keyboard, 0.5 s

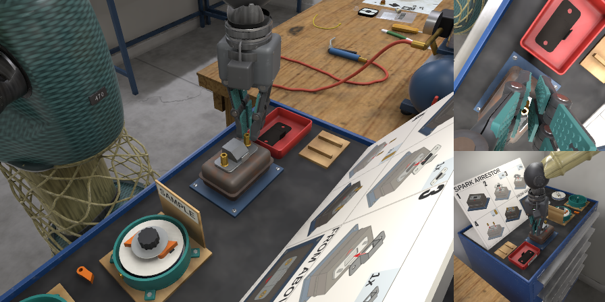R 22 346 452, 1 100 0, 93 -1 -36, 9. Camera 438, -4 67 74, 100 5 0

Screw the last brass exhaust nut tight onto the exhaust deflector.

> d11 s16 e54 x9
